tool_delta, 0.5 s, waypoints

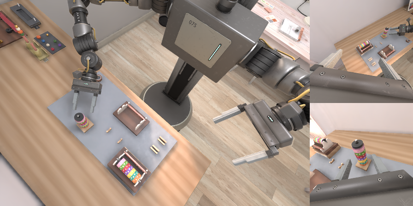R -194 667 258, -10 42 -90, -99 0 11, 61. L 261 373 85, -72 64 -26, -11 27 96, 110. Camera 1566, 16 89 42, 98 -18 0

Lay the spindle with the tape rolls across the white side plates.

R500497542500500500500 L500500500
